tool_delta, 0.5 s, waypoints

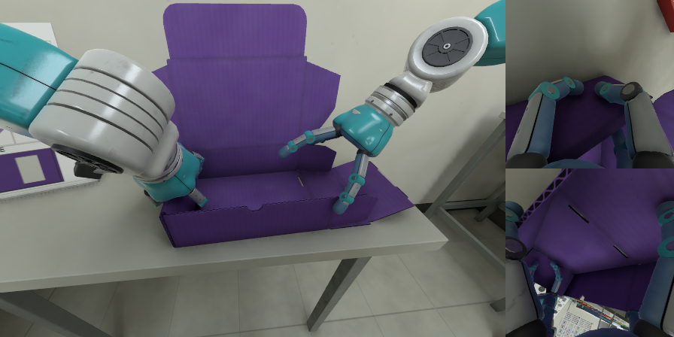R 111 215 261, -58 81 -8, 9 -3 -99, 126, tips 0 -85 115, 85 0 115, 0 82 117, -76 0 120. L -126 236 256, -11 83 55, -76 -42 49, 39, tips 0 17 123, 19 0 123, 0 -35 123, -24 0 123. Base. Head -6 38. Camera 272, 0 61 79, 100 0 0

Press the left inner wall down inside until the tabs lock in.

R503502508499497500500t500503502i492500505m500495502r500500500 L500500501500500500473t500486493i477500489m500520494r519500491
